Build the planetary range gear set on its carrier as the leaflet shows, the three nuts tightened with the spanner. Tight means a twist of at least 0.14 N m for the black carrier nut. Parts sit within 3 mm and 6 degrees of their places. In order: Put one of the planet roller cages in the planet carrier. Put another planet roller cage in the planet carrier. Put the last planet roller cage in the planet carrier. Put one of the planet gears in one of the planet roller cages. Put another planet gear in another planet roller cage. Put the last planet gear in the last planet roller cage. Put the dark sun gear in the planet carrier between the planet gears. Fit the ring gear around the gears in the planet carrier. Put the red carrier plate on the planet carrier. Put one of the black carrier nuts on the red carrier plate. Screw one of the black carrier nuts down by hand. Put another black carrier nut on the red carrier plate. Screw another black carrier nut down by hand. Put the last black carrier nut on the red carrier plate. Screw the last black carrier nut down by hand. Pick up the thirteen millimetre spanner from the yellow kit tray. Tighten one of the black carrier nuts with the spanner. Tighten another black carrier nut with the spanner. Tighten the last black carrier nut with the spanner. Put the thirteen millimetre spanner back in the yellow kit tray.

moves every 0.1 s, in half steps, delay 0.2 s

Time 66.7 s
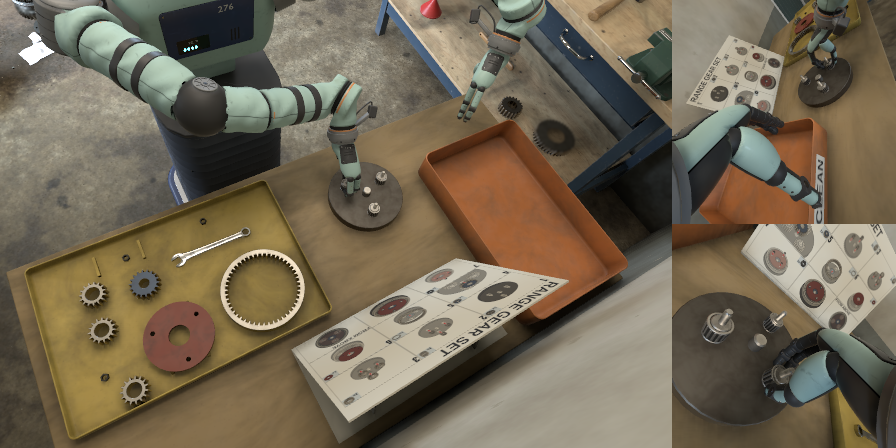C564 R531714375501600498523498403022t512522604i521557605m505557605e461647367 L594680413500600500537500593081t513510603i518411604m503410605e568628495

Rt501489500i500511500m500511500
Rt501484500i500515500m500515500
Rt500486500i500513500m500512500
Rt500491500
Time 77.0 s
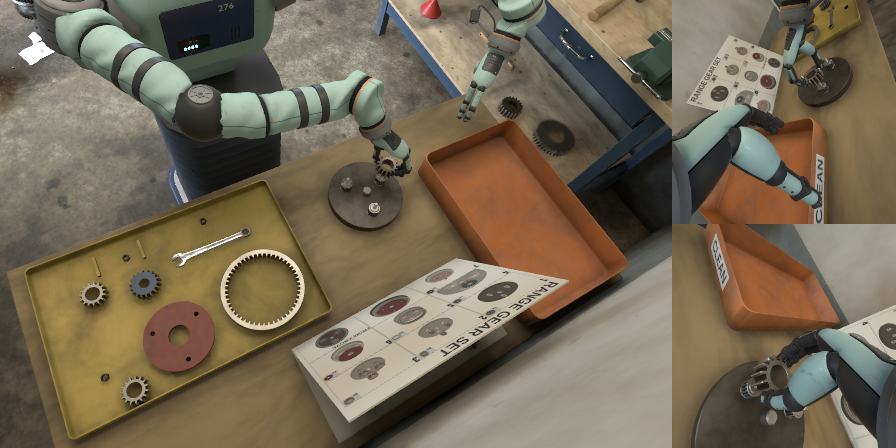C564 R552701380499600500590501456038t513513604i520564605m506565606e460650366 L594680413500600500537500593081t513510603i518411604m503410605e568628495

hold
hold
R496496501500500498500
R494500501498500500500
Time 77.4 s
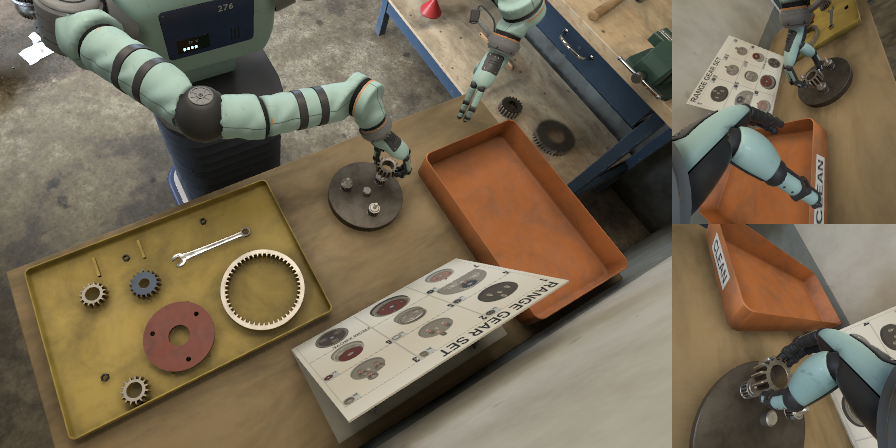C564 R552701380499600500590501456038t513513604i520564605m506565606e460650366 L595680413500600500537500593081t513510603i518411604m503410605e568628495

R493508503494500501500
R493518505494500501500
R495524503
R495524503e505508505
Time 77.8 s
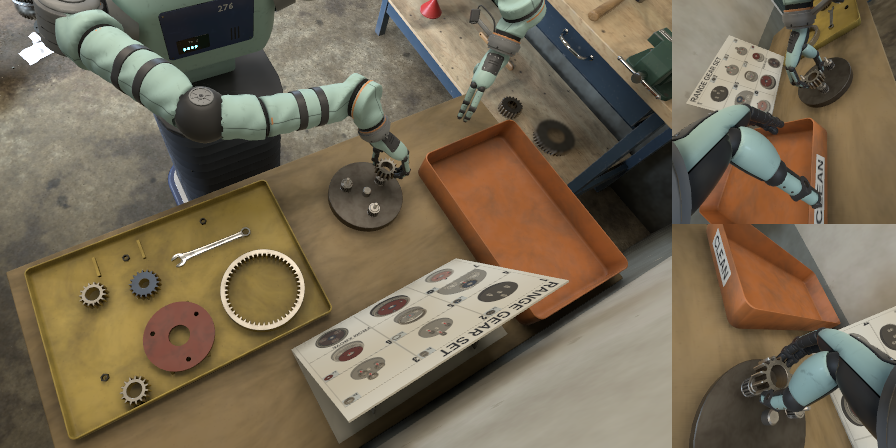C564 R552704380499600497590499456038t513513604i520564605m506565606e460651366 L594680413500600500537500593081t513510603i518411604m503410605e568628495

R496522501e505502505
R496516499e506500508
R496514501e506500508
R496514501e506504508
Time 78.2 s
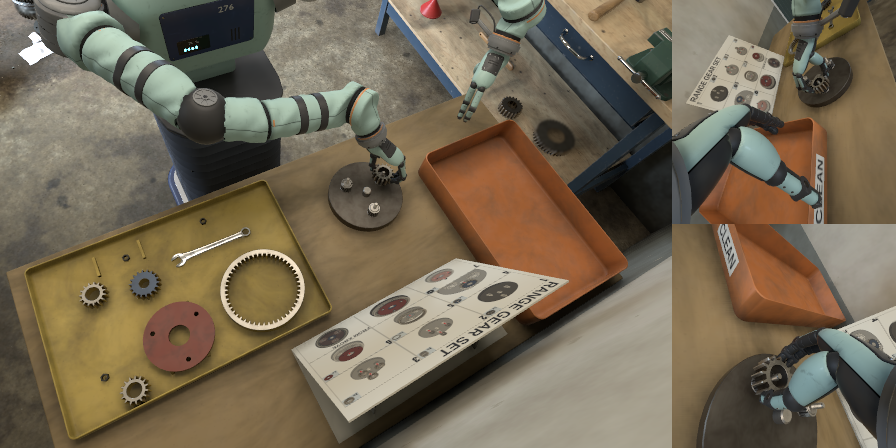C564 R552710380499600497590500456038t513513604i520564605m506565606e461652367 L595680413500600500537500593081t513510603i518411604m503410605e568628495

R498514502
R498510502
hold
hold
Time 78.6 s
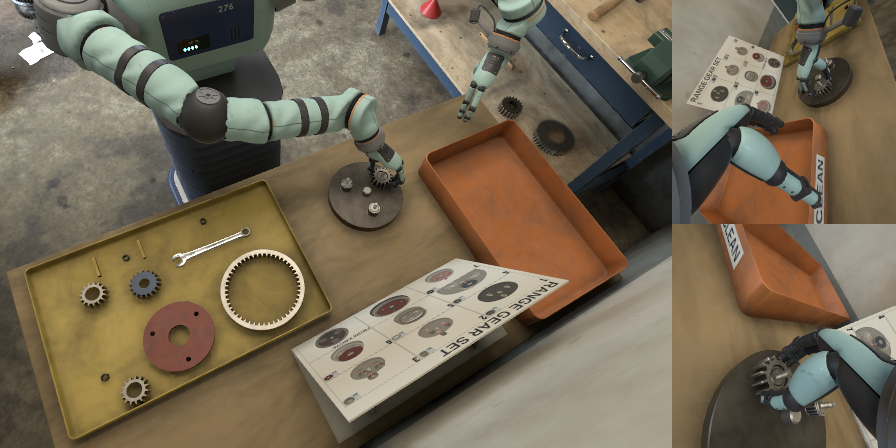C564 R552714380499600497590499456038t513513604i520564605m506565606e461653368 L595680413500600500537500593081t513510603i518411604m503410605e568628495

hold
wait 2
R494496499
hold
hold
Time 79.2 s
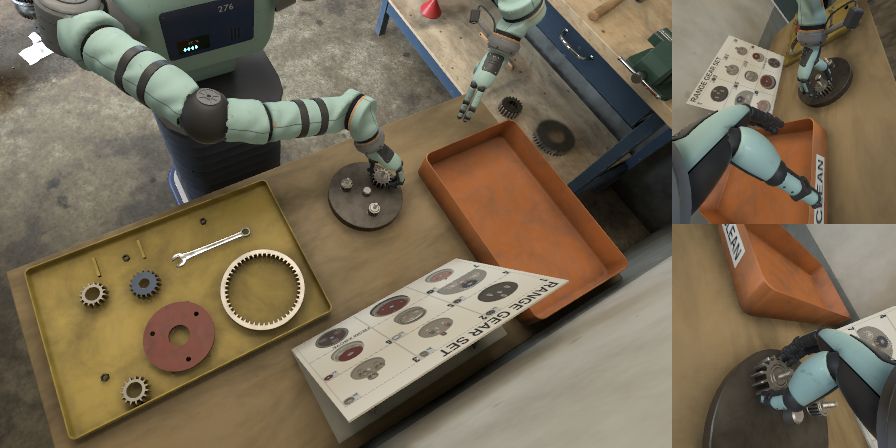C564 R552714380499600497590500456038t513513604i520564605m506565606e461653367 L595680413500600500537500593081t513510603i518411604m503410605e568628495

hold
Rt501511498i500495499m499494498
Rt500501500i500500501m500499500
Rt500499500i500501500m500501500
Rt500499500i500501500m500501500
Rt500498500i500502500m500502500
Rt500498500i500503500m500502500
Rt499492500i500509500m500508500
Rt499490500i500510500m500509500
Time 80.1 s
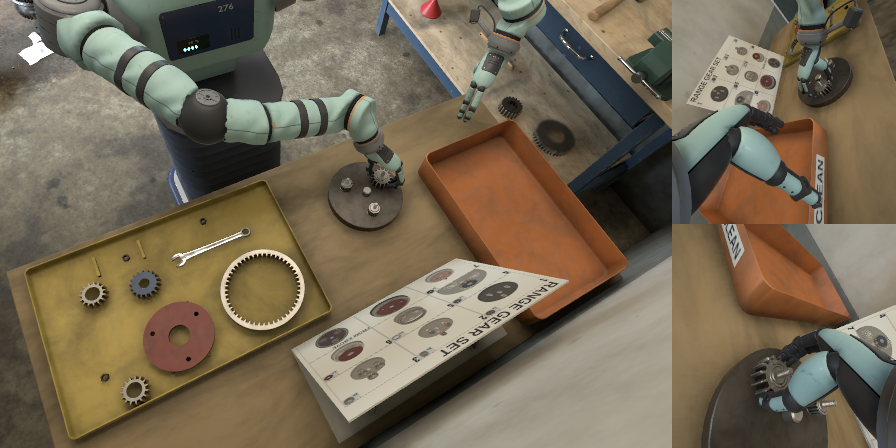C564 R551714380499600497590499456045t513510604i520567606m506568606e461653367 L594680413500600500537500593081t513510603i518411604m503410605e568628495

Rt500493500i500507500
Rt500498500m499502500
hold
hold
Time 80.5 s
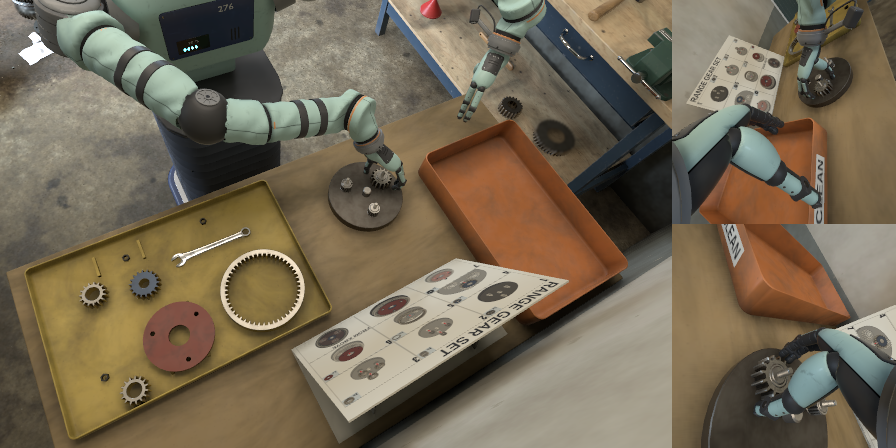C564 R551714380499600497590499456062t513502605i520576606m505576606e461653367 L594680413500600500537500593081t513510603i518411604m503410605e568628495

R498484502
R496462501
R489436495502504498500
R479412485504510499500
R459420462504518499500
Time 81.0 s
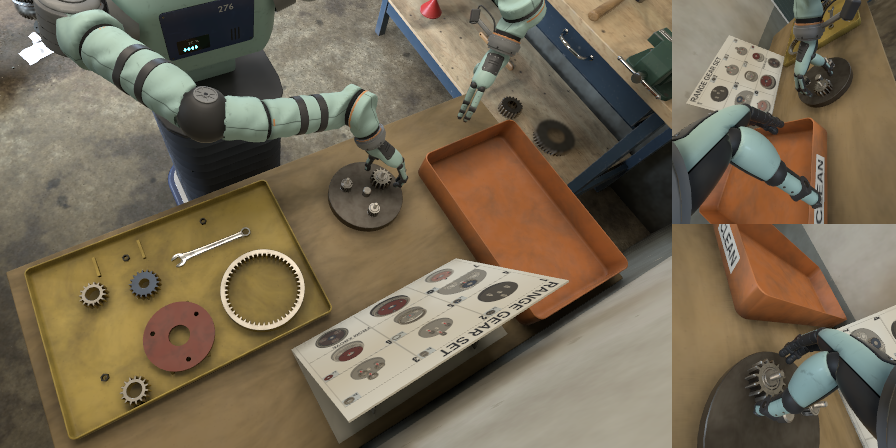C564 R551706380500600498589499455061t513502605i520576606m505576606e460649366 L595680413500600500537500593081t513510603i518411604m503410605e568628495

R431456435502532498500e454456451
R412484416500542500500
R407494411502544502500
R407496411502544502500
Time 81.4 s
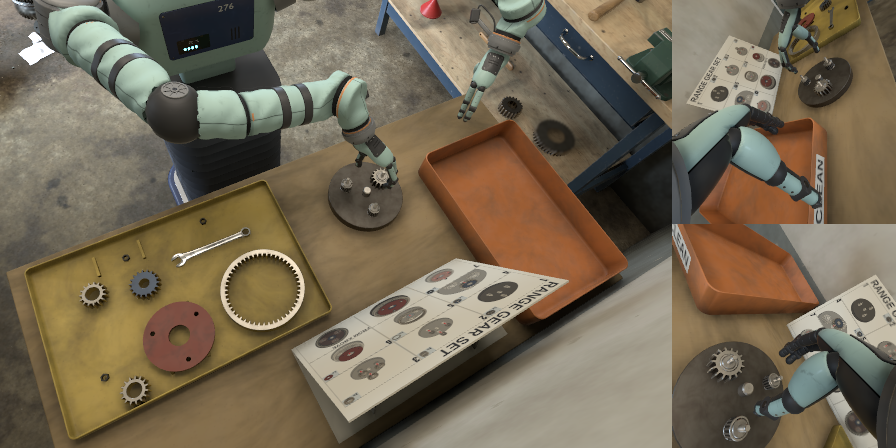C564 R538696367501600499577499437061t513502605i520576606m505576606e450639355 L594680413500600500537500593081t513510603i518411604m503410605e568628495

R407498413500546502500
R409498414500546502500
R409498414500546502500
R407500411500546502500
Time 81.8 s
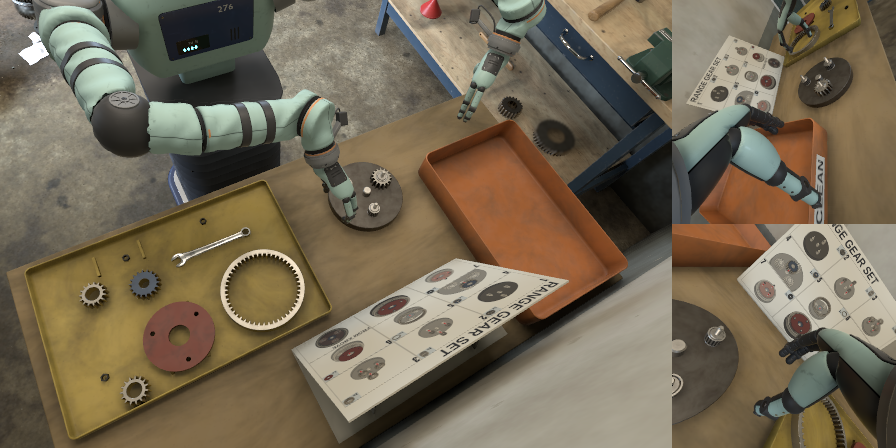C564 R518695347501600500552499414061t513502605i520576606m505576606e435634345 L594680413500600500537500593081t513510603i518411604m503410605e568628495

R405498411500544502500
R405498411500544502500
R407500411500546502500e450488487
R407500413500546502500e455490490
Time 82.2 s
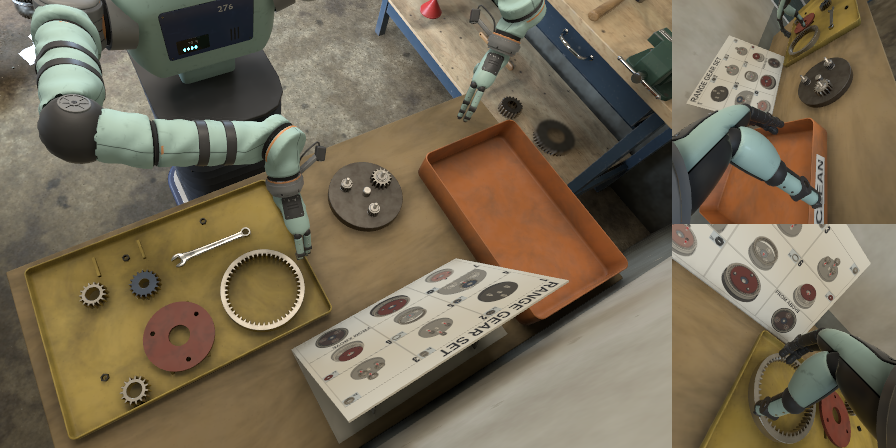C564 R499695328501600500520500402061t513502605i520576606m505576606e421631340 L594680413500600500537500593081t513510603i518411604m503410605e568628495

R407498413500546502500e455492492
R407498411500546502500
R407500411500544502500
R407502413500544500500
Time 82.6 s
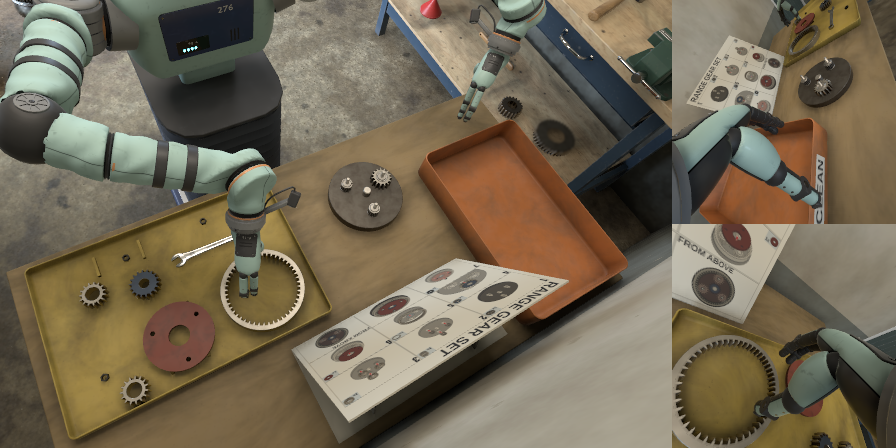C564 R479696308500600500486500401061t513502605i520576606m505576606e410629338 L594680413500600500537500593081t513510603i518411604m503410605e568628495

R407502413500544500500
R409500414498544502500
R409500414498544502500
R409500414500544500500
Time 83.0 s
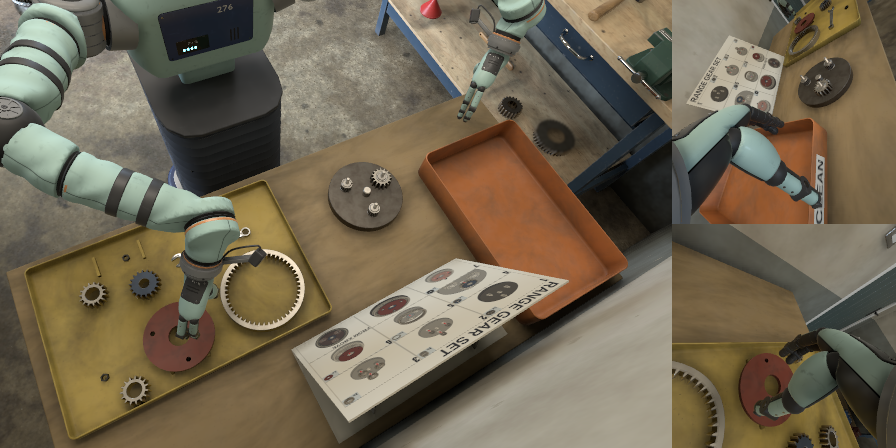C564 R459696289500600500454500411061t513502605i520576606m505576606e403631337 L594680413500600500537500593081t513510603i518411604m503410605e568628495

R410500416500544500500
R417502424498540502500
R431502435498534502500
R451510454498524502500
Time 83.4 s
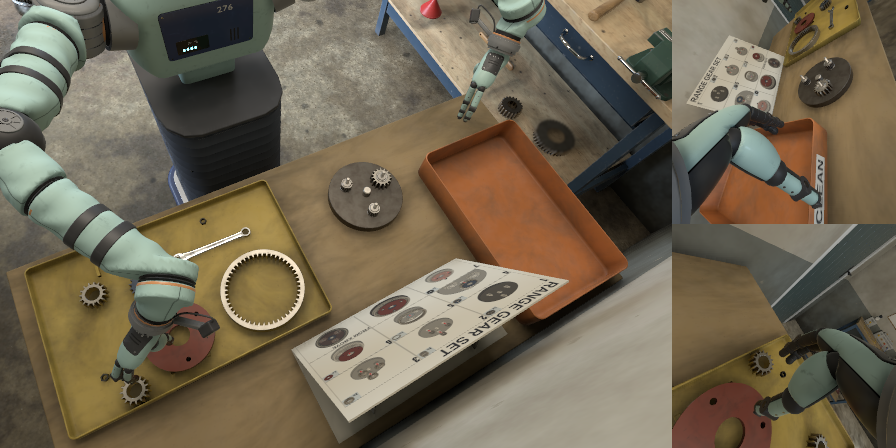C564 R440697270500600501428501431061t513502605i520576606m505576606e403636336 L594680413500600500537500593081t513510603i518411604m503410605e567628495

R472520477498512502500
R489518493
hold
R498498502498500500500
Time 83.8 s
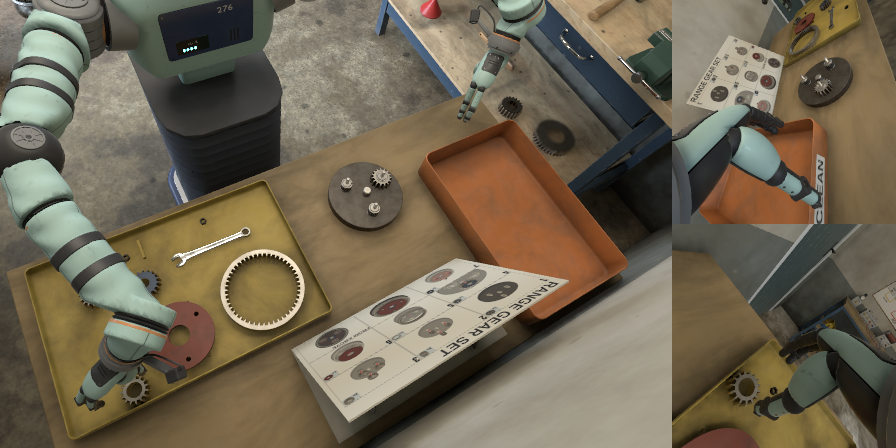C564 R434701263500600500420500440061t513502605i520576606m505576606e406642335 L594680413500600500537500593081t513510603i518411604m503410605e567628495

hold
R498498502
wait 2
R499498504
hold
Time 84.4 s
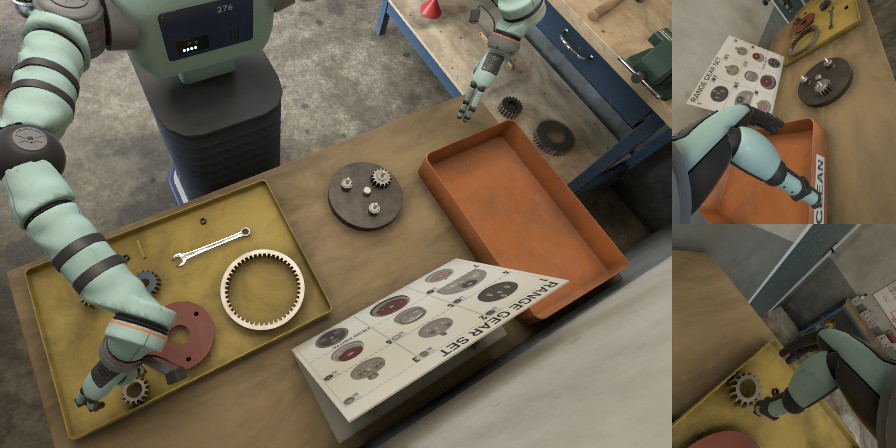C564 R434701263500600500420500440061t513502605i520576606m505576606e406642335 L594680413500600500537500593081t513510603i518411604m503410605e567628495

hold
hold
R498520500
R500542500
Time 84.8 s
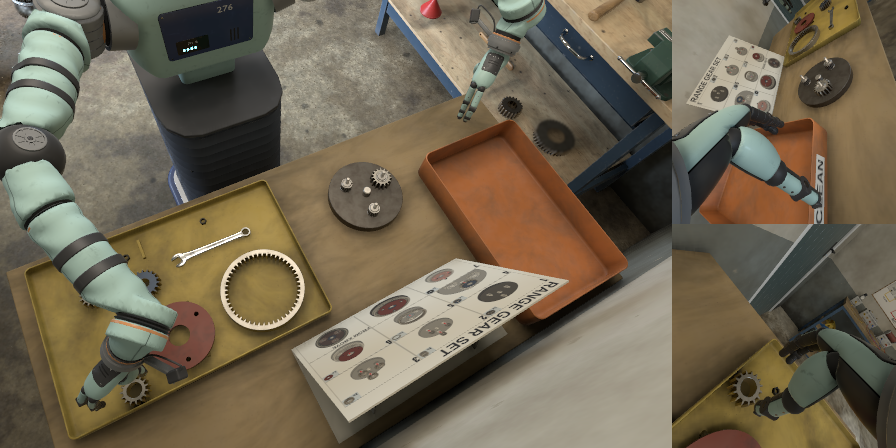C564 R434701263500600500420500440061t513502605i520576606m505576606e406642335 L594680413500600500537500593081t513510603i518411604m503410605e567628495

R500558500
R498564500
R498552502
R497534503
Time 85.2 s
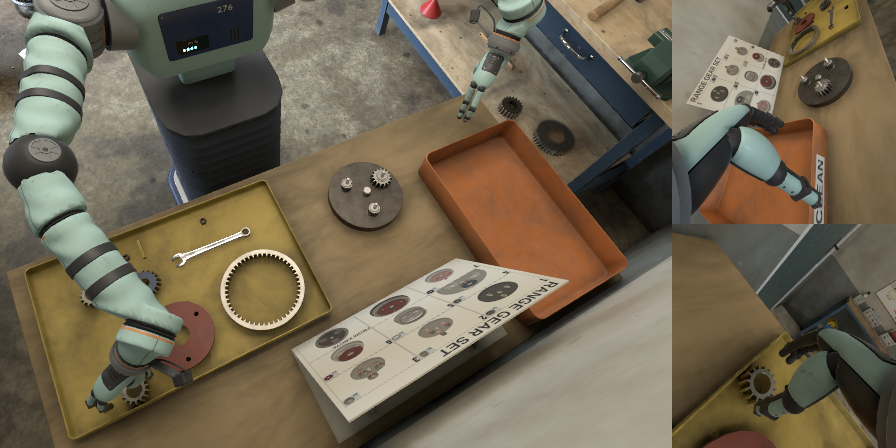C564 R434713263500600500420500440061t513502605i520576606m505576606e409650335 L594680413500600500537500593081t513510603i518411604m503410605e568628495

R495514503
R497502503
hold
hold
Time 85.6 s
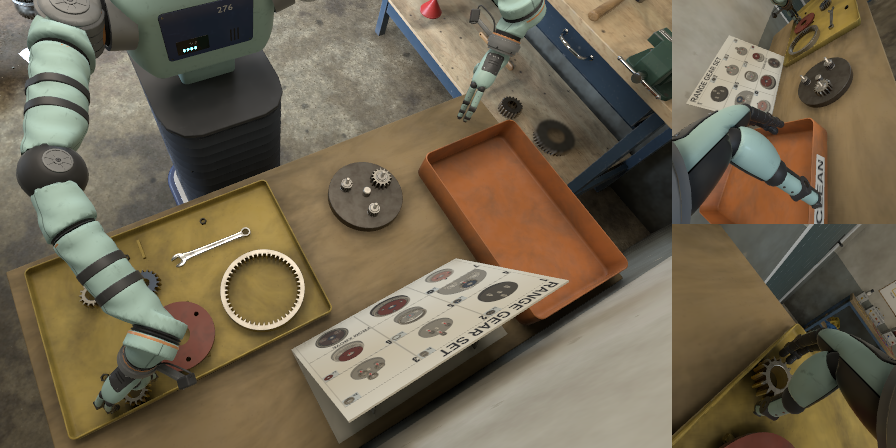C564 R434718263500600500420500440061t513502605i520576606m505576606e410653335 L594680413500600500537500593081t513510603i518411604m503410605e567628495

Rt500502500i500499500m500498500
Rt500505500i500497500m500495500
hold
Rt500504500i500497500m500495500
Rt500504500i500497500m500495500
Rt500504500i500497500m500494500
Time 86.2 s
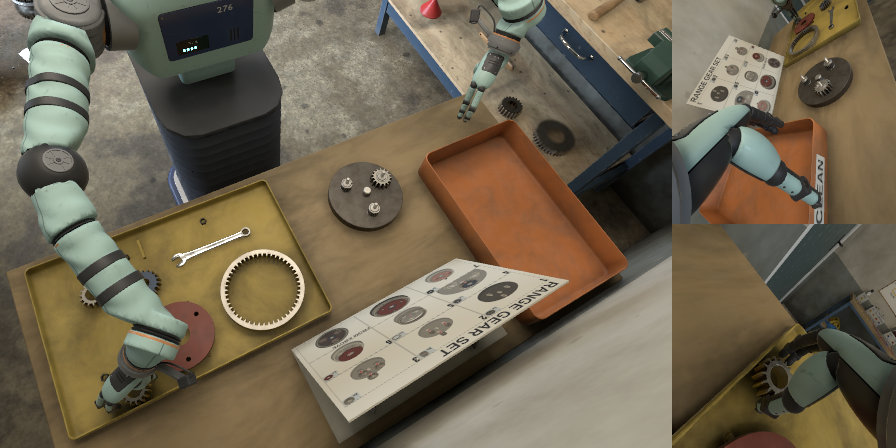C564 R434718263500600500420500440054t513506605i520574606m505572606e410653335 L594680413500600500537500593081t513510603i518411604m503410605e567628495

Rt500504500i500497500m500494500
Rt500504500i500496500m500494500
Rt500499500m500499499
Ri500496500
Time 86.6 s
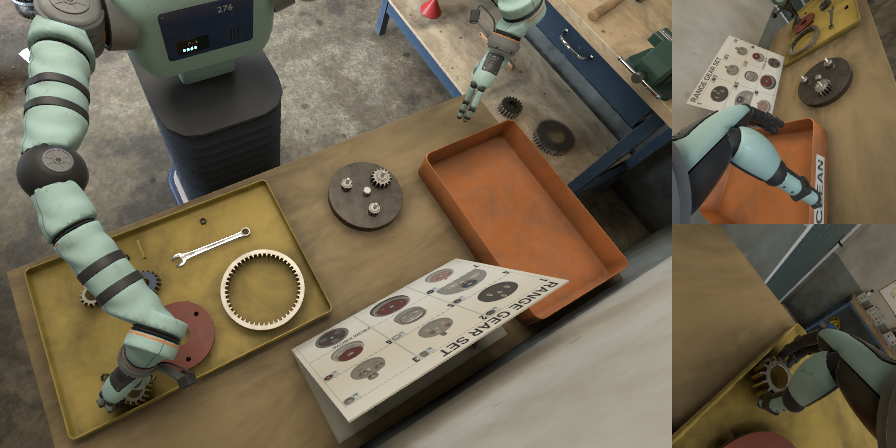C564 R434718263500600500420500440046t513510605i520570606m505566606e410653335 L594680413500600500537500593081t513510603i518411604m503410605e567628495

Ri500495500
Ri500495500
Rt500503500i500499500m500499500
Rt501512499i500496499m500495499
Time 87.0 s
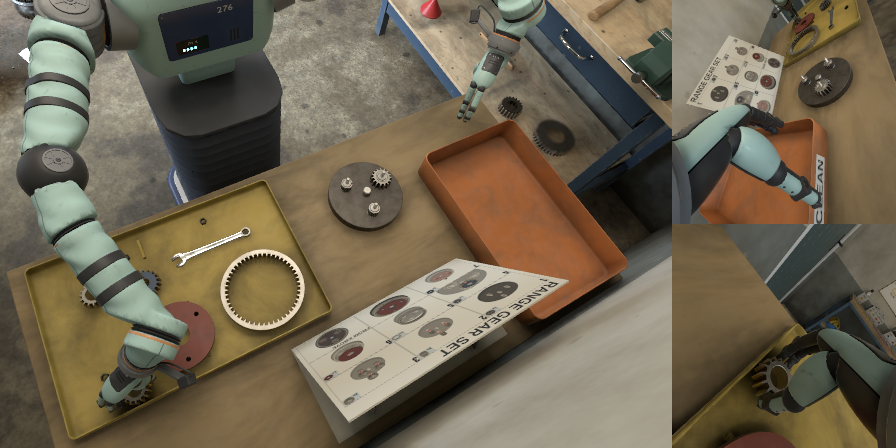C564 R434718263500600500420500440044t513508605i520565606m505565605e410653335 L594680413500600500537500593081t513510603i518411604m503410605e567628495

Rt501520497i499492498m500491498
Rt501521496i499490498m500491497
R498494502t501521496i499488498m500489497
R498476502
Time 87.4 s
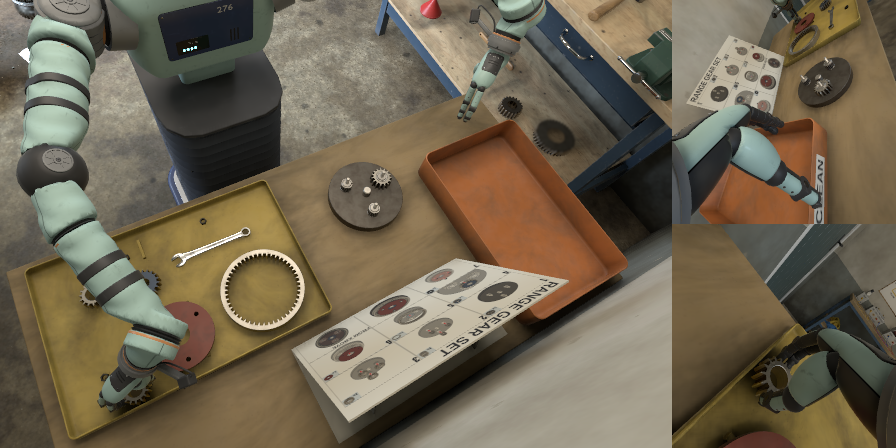C564 R434718263500600500420500440039t513512604i519564605m506563605e410653335 L594680413500600500537500593081t513510603i518411604m503410605e567628495

R497452503
R499422506500498500500t502521496e492452500
R506402508502496500500
R538412521502486500500
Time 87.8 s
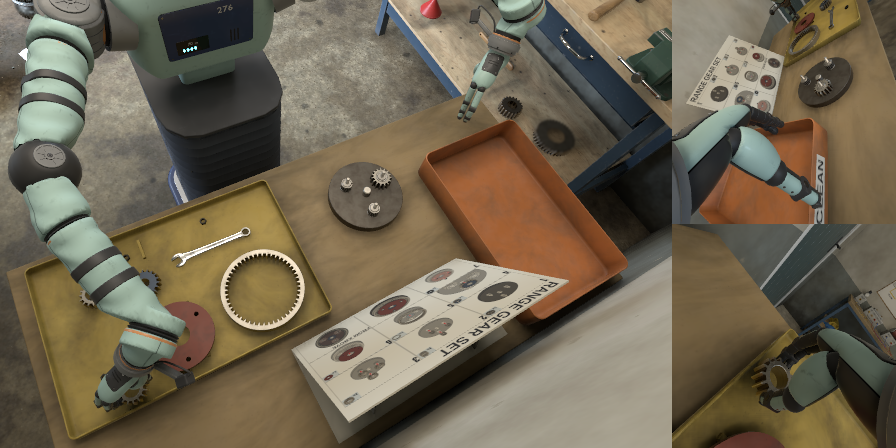C564 R435709263500600499420500439038t513512604i519563605m506563605e407646335 L594680413500600500537500593081t513510603i518411604m503410605e567628495

R574440537500474500500
R594470546500466500500
R603488550500462498500
R605494553500462498500
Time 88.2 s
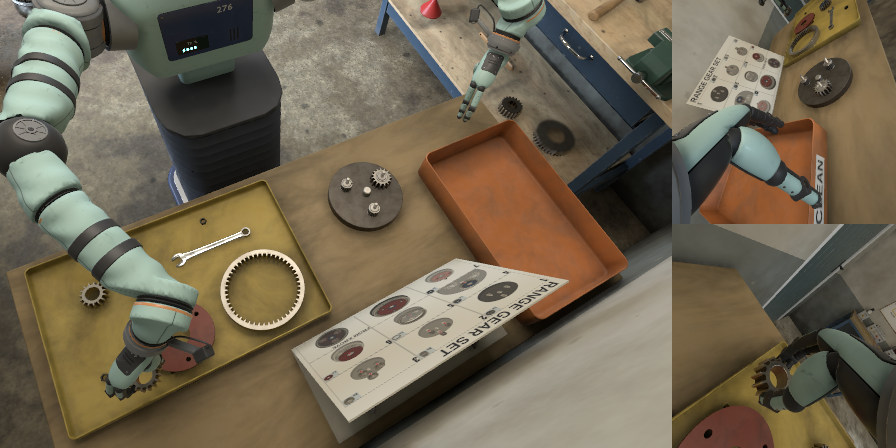C564 R449696269500600500432499426038t513512604i519563605m506563605e409637336 L594680413500600500537500593081t513510603i518411604m503410605e567628495

R603496552502462500500
R603496552500462500500e553500512
R603498554500462498500e552500514
R601498560500462498500
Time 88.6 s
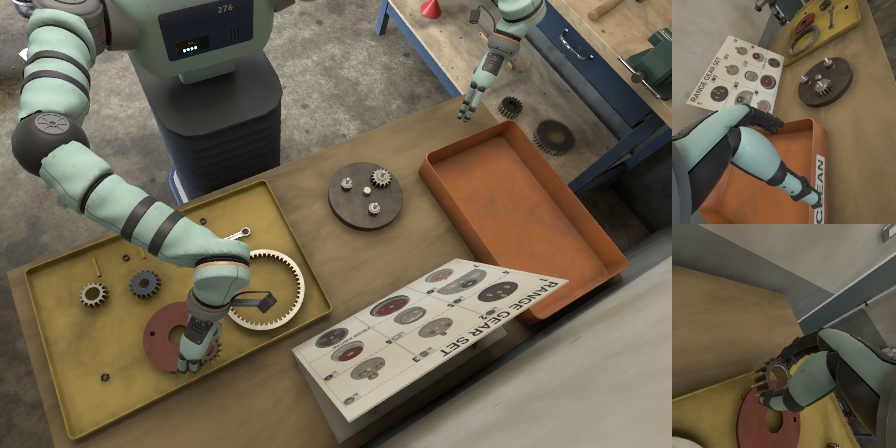C564 R473696281499600500457499410038t513512604i519563605m506563605e418636338 L594680413500600500537500593081t513510603i518411604m503410605e567628495

R596496565500462498500
R591494570500462498500
R587498575500462498500
R585498579500464498500
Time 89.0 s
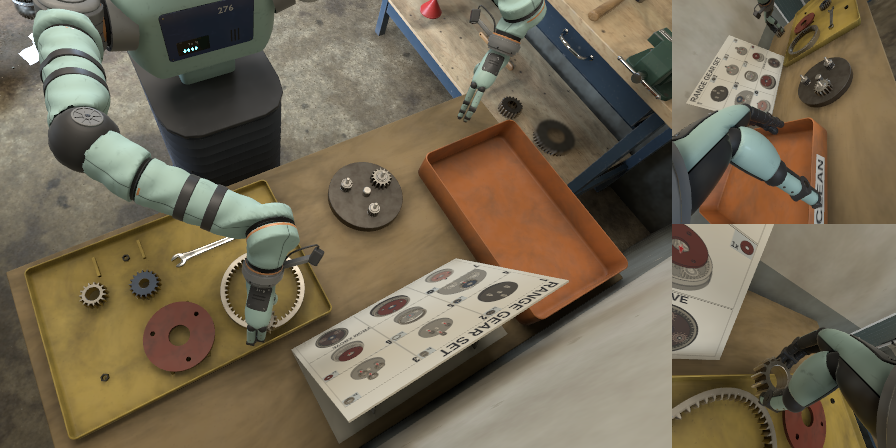C564 R495696295500600500485500401038t513512604i519563605m506562605e428637341 L595680413500600500537500593081t513510603i518411604m503410605e567628495

R579498584500464500500
R574498591500464500500e542500524
R569498594500464498500e540500523
R567498595500466498500e539504525
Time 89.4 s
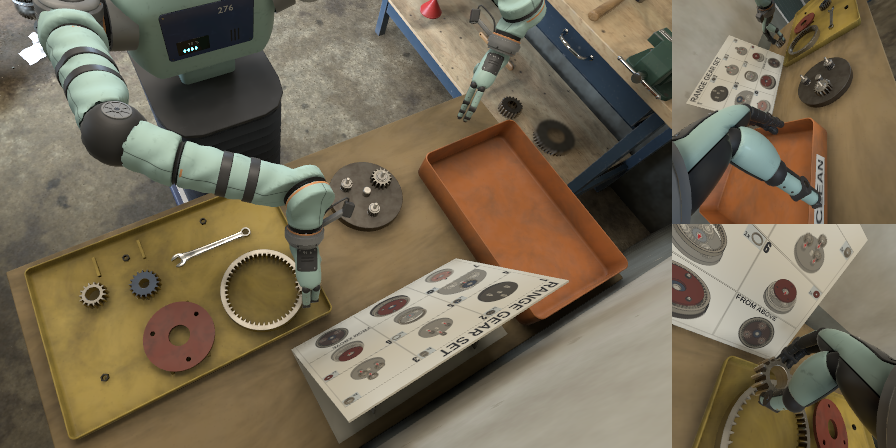C564 R514696313499600500513500401038t513512604i519563605m506562605e437637346 L595680413500600500537500593081t513510603i518411604m503410605e567628495

R564500597500466498500t501521496i501491499e543506528
R564500597500466498500
R564498597500466500500
R563498594500466500500
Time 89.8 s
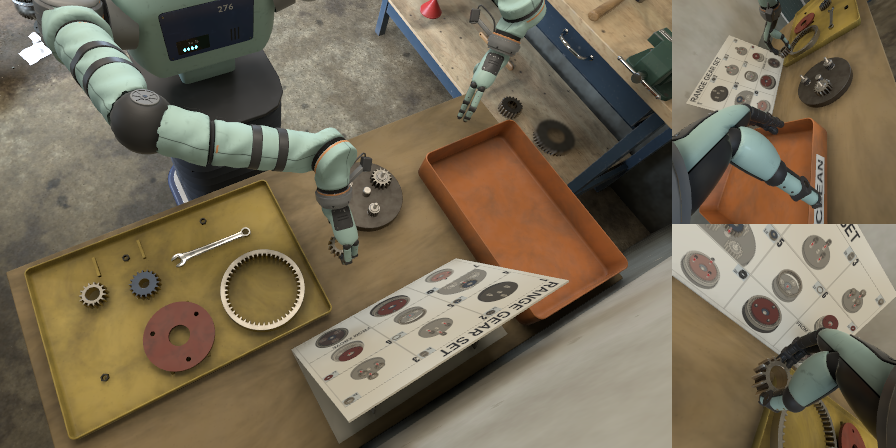C564 R529697335500600500538500408038t513512604i520563606m506563605e446638352 L594680413500600500537500593081t513510603i518411604m503410605e568628495

R560498589500468498500
R550500577502474498500
R540502560500480498500
R522510538500486498500
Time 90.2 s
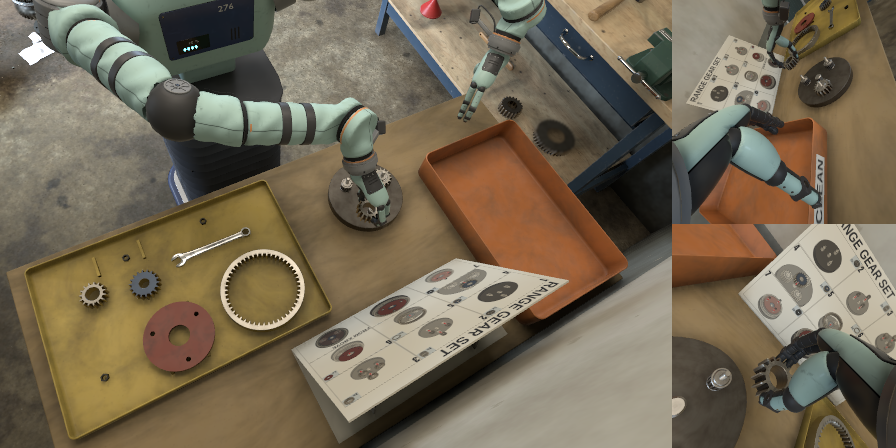C564 R543698354499600500559500419038t513512604i520563606m507563605e455641361 L595680413500600500537500593081t513510603i518411604m503410605e568628495

R508516518
R501510506500498498500
hold
hold
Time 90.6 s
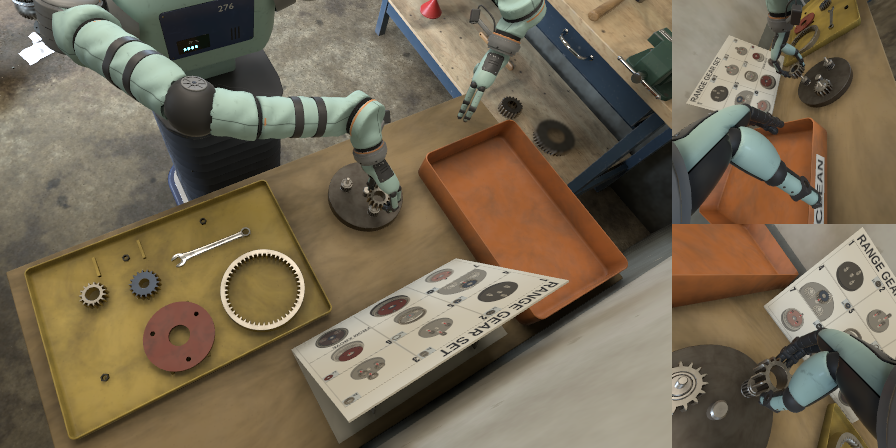C564 R547701360500600500564500423038t513512604i520563606m507563605e458644364 L595680413500600500537500593081t513510603i518411604m503410605e568628495

Rt503521496m498489497
hold
hold
R496494499
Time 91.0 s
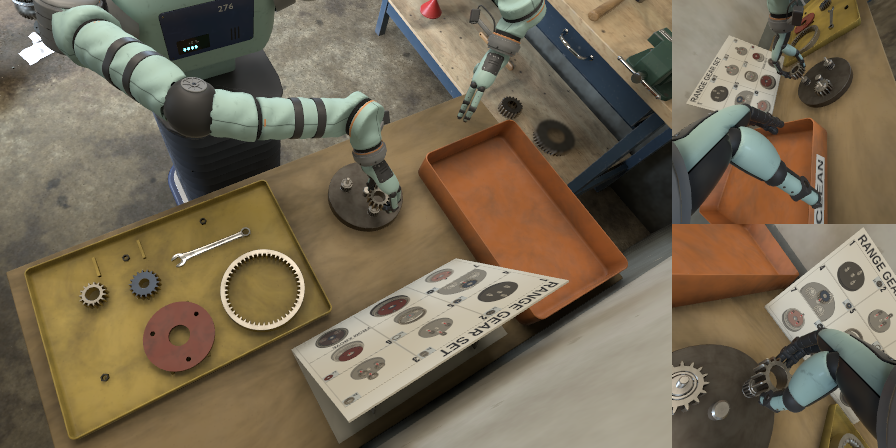C564 R547701360500600500564500423038t514512605i520563606m506562605e458644364 L594680413500600500537500593081t513510603i518411604m503410605e567628495

R494494499
hold
hold
hold
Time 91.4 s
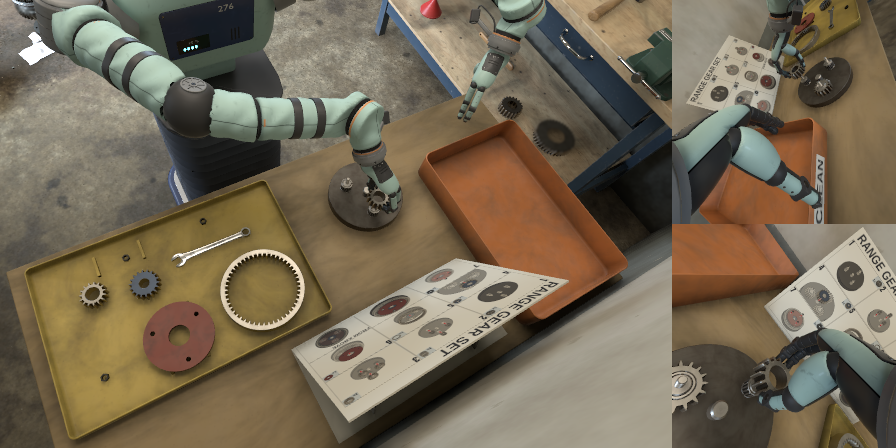C564 R547701359500600500564500423038t514512605i520563606m506562605e458643363 L594680413500600500537500593081t513510603i518411604m503410605e568628495

R498504500500496500500
R498514500498492500500
R496522499
R496526501
R498524502t500522496i500490498m499490497
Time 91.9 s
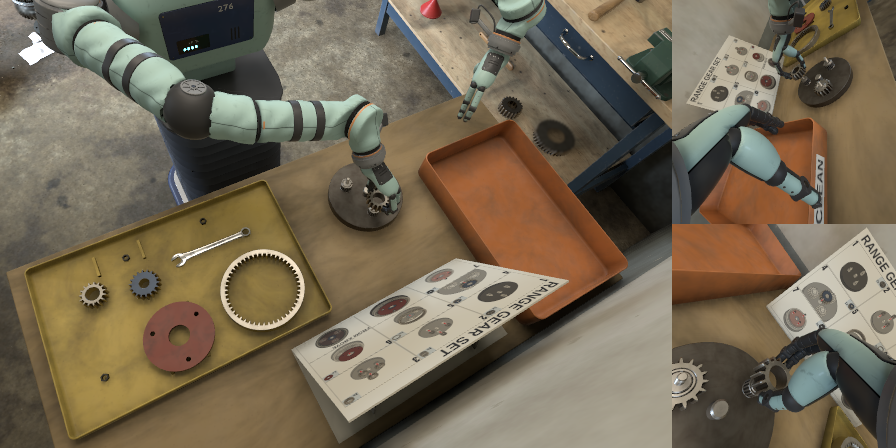C564 R547704359500600499567499426038t514512605i520563606m506562605e458646363 L595680413500600500537500593081t513510603i518411604m503410605e568628495

R496520501
R496516501e505508505
R496516501
R496514501
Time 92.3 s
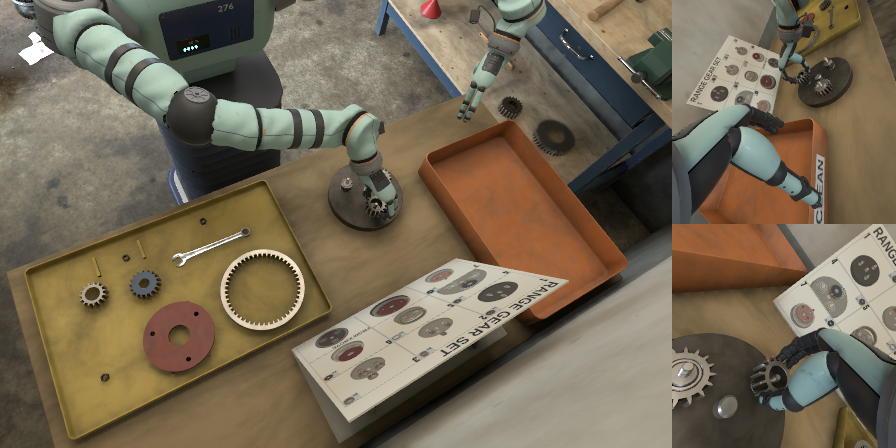C564 R547710359500600499567499426038t513512605i520563606m506562605e458649363 L595680413500600500537500593081t513510603i518411604m503410605e567628495

R496512501
R498506502
R498500502500498500500
hold
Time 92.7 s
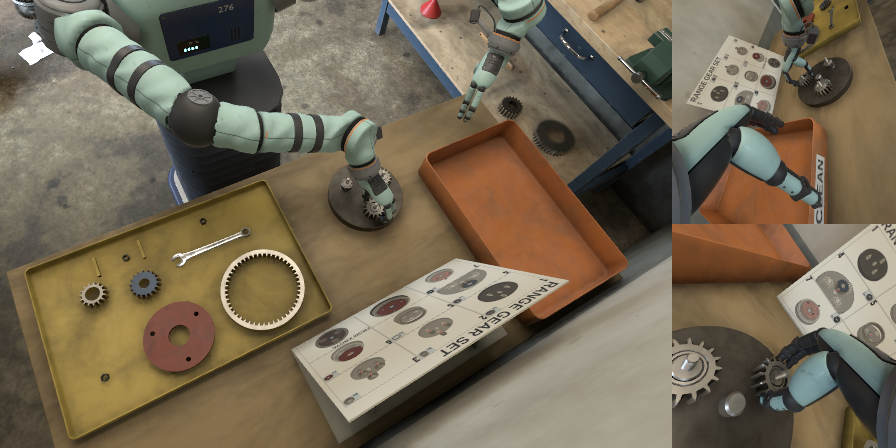C564 R547714359500600499567499426038t513512605i520563606m506562605e459651364 L595680413500600500537500593081t513510603i518411604m503410605e567628495

hold
Rt501516497i500493499m499492498
Rt500506500i500498500m500497500
Rt500499500i500501500m500501500
R496496501t500499500i500501500m500501500
Rt500499500i500502500m500502500
Rt500498500i500502500m500502500
Rt500495500i500507500m500507500
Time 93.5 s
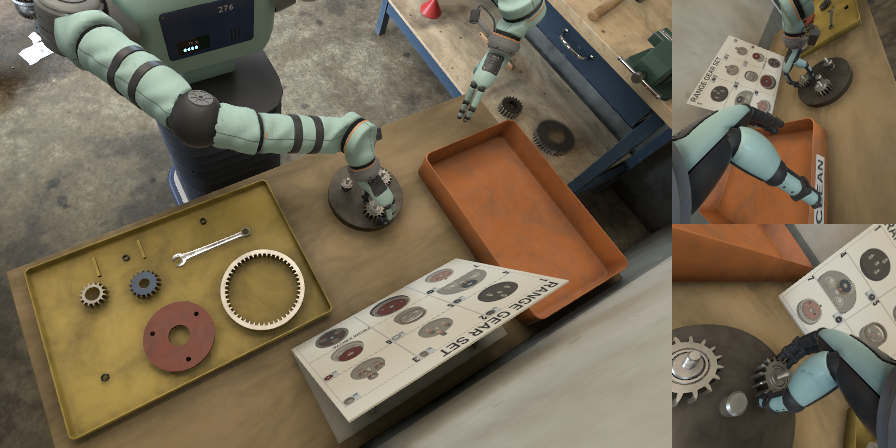C564 R547714359500600499568499426044t513509605i520566606m506565605e459651364 L595680413500600500537500593081t513510603i518411604m503410605e567628495

Rt500490500i500511500m499512500
Rt500493500i500508500m499509500
Rt500497500
Rt500501500
hold
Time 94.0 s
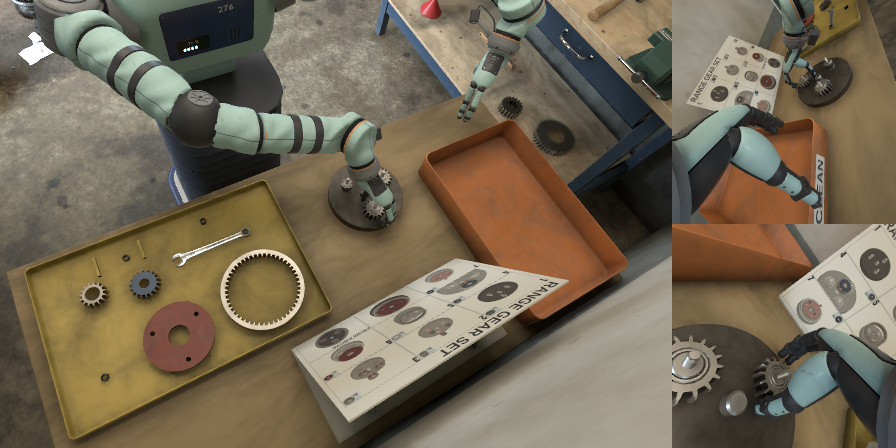C564 R547714359500600499568499426062t513501605i520576606m505575605e458651364 L594680413500600500537500593081t513510603i518411604m503410605e567628495

R496492501
R496472501
R494450499
R483424492502504500500
R466410480502510500500
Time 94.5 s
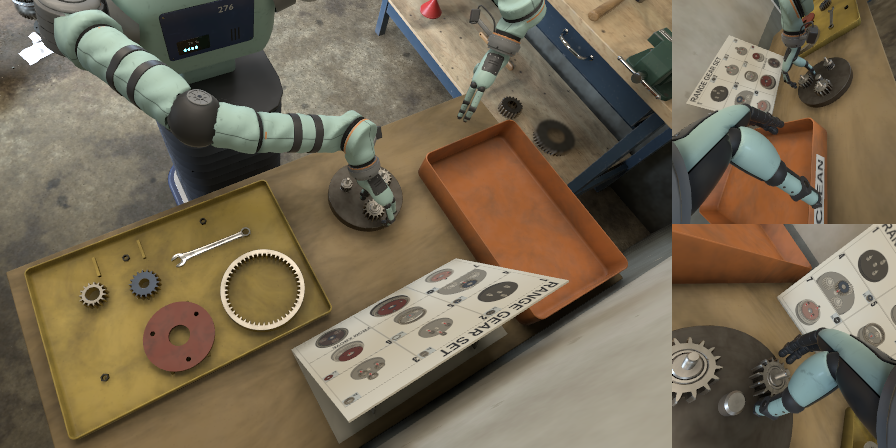C564 R547710359500600499568499426061t513502605i520576606m505576605e458647363 L595680413500600500537500593081t513510603i518411604m503410605e567628495

R434436456500518500500e454446459
R408472436500526500500
R396492427502530500500
R394498427502532500500
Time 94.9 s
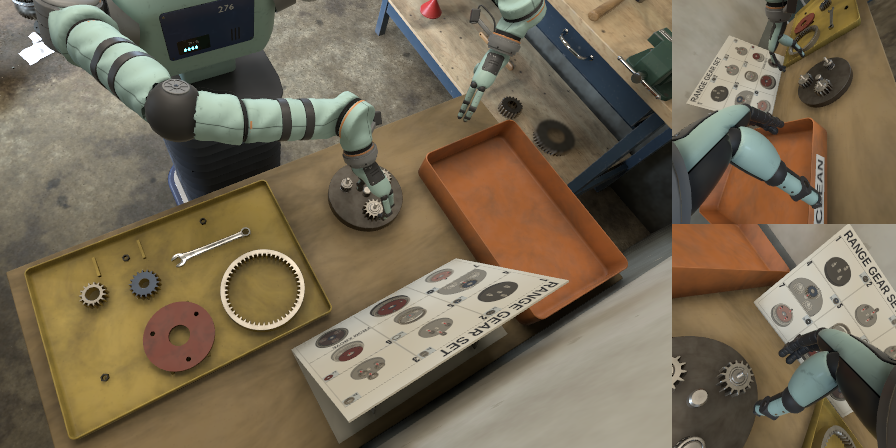C564 R537696352501600500560499420061t513502605i520576606m505576605e447636353 L595680413500600500537501593081t513510603i518411604m503410605e567628495

R394500427500532502500
R394498427500532502500
R391498430502532502500
R388500433502532502500
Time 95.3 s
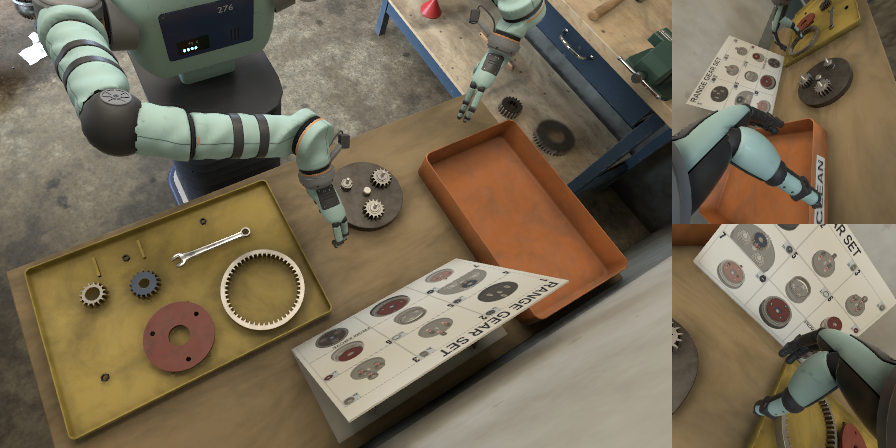C564 R514696335502600500539499408061t513502605i520576606m505576605e430632343 L594680413500600500537500593081t513510603i518411604m503410605e567628495

R385500439502532502500e422480482
R381500444502530502500
R379500454500530502500
R375504461500532502500
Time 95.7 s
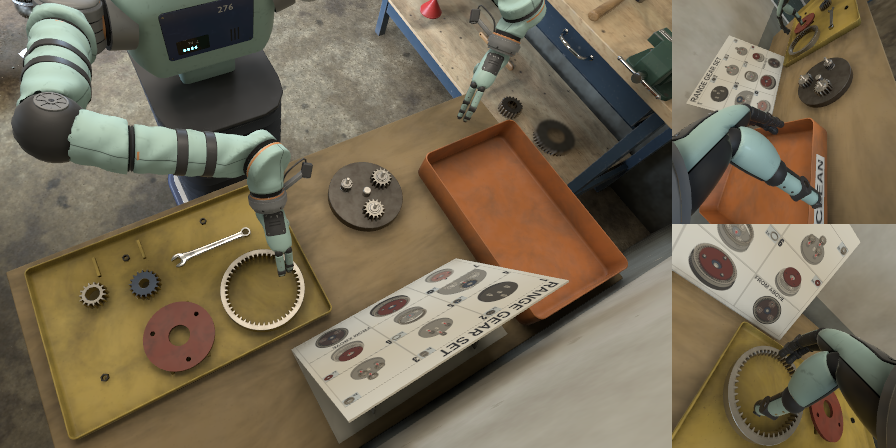C564 R490696321502600500517500401061t513502605i520576606m505576605e411628339 L594680413500600499537501593081t513510603i518411604m503410605e568628495

R374502467502532502500
R372502475502530502500
R371502481500530502500
R370502485500530502500
